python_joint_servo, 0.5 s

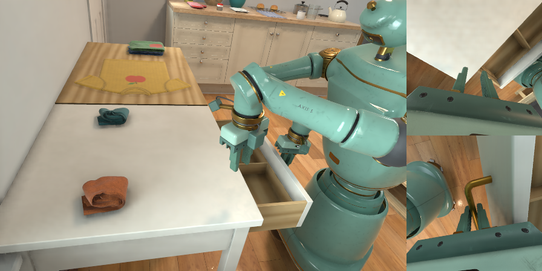R joints 94 12 -100 123 98 -109 59, 376 -2 687, 11 1 -99, 99 -1 11, 14. L joints 117 27 -87 62 144 -127 19, 656 200 882, -11 -6 -99, -88 -46 12, 30. Torso joints 133. Base. Camera 903 675 1280, -24 -81 -54, -97 21 12
right.servo_j([1.634, 0.211, -1.748, 2.146, 1.716, -1.903, 1.023])
right.gripper.move(0.014)
left.servo_j([2.042, 0.466, -1.520, 1.090, 2.515, -2.209, 0.338])
left.gripper.move(0.030)
torso.move(0.133)
base.move(0.000, 0.000, 0.000)

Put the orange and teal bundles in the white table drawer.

right.servo_j([1.775, 0.201, -1.692, 2.197, 1.884, -1.913, 1.069])
right.gripper.move(0.034)
left.servo_j([2.054, 0.407, -1.557, 1.013, 2.219, -1.947, 0.643])
left.gripper.move(0.110)
